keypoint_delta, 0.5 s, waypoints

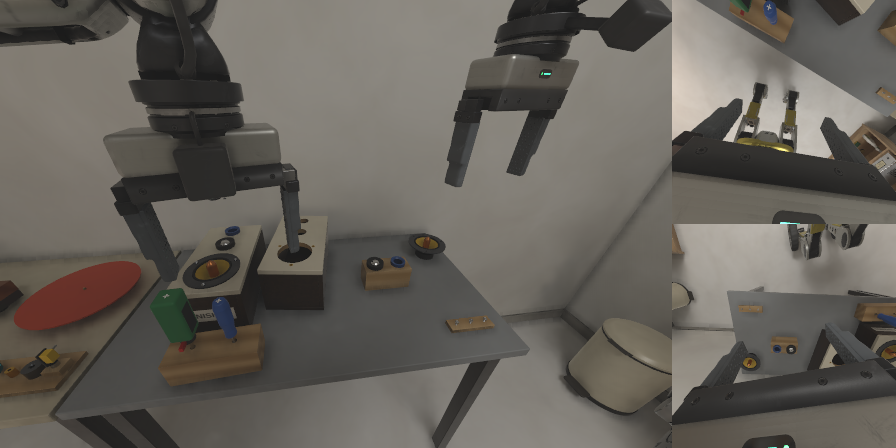R 205 85 297, 0 100 0, -92 0 -38, 110. L -106 141 192, 0 100 0, 92 0 38, 110. Base. Head -23 29. Camera 1278, 0 49 87, 100 0 0

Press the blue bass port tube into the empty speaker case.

R499501502500499500500499500 L499501502500499500500500499 B630500498
